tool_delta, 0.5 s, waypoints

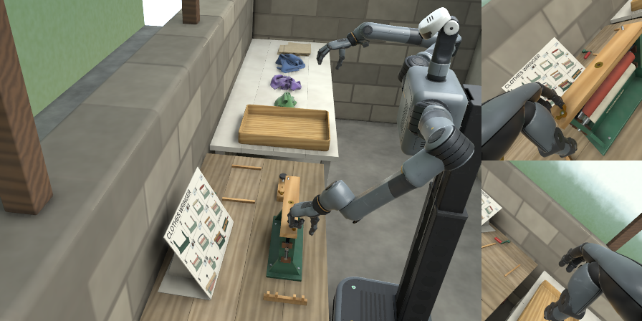R 433 717 2011, -28 96 0, -96 -28 1, 74, tips 17 1 124, 28 92 125, 6 92 125, -17 91 121. L 225 984 1140, 0 100 2, 90 1 -43, 37, tips 17 -10 124, 27 -84 125, 6 -44 75, -13 -40 66. Base. Camera 1225, 1 53 85, 100 -2 0

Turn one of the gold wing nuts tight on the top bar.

R499499500500500500499t500500500i500500500m500501500r500500500 L502501499500500500497t499500500i500506500m500500500r500500500 B500500500
